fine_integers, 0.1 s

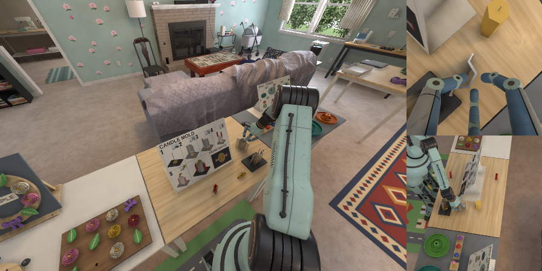R 445 -416 98, 30 18 -94, 35 -93 -7, 29, tips 0 -23 147, 20 11 146, -19 11 147. Base. Camera 39 168 784, 60 -36 -71, -52 -86 0
44493,-41613,9847,-29277,-5095,-4954,2941,0,-2275,14692,1981,1138,14642,-1948,1130,14652,0,0,0

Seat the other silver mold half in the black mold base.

44494,-41613,10647,-29277,-5095,-4954,2985,0,-2266,14694,2010,1182,14638,-1985,1127,14649,1,2,0
